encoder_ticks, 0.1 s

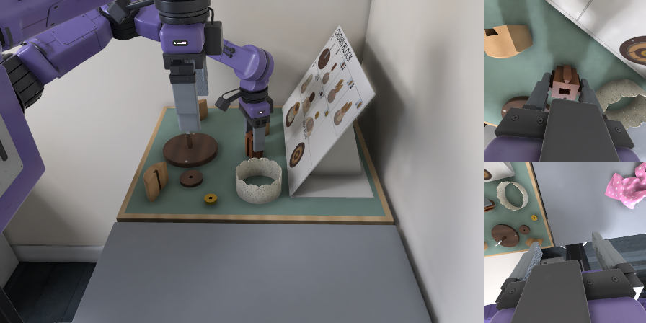R joints 140 1 63 62 104 120 -170, 489 17 343, 0 0 -100, 0 -100 0, 94. L joints 117 50 46 80 -43 -85 66, 571 372 46, 0 0 -100, 36 -93 0, 53. Torso joints 658. Base. Camera 582 -494 614, -4 80 -59, 100 3 -3
3642,2065,2759,2749,3229,3408,115,94,3384,2616,2567,2959,1554,1078,2797,53,658,0,0,2048

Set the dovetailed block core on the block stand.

3643,2066,2759,2749,3229,3408,115,94,3409,2619,2573,2961,1573,1041,2810,42,658,0,0,2048
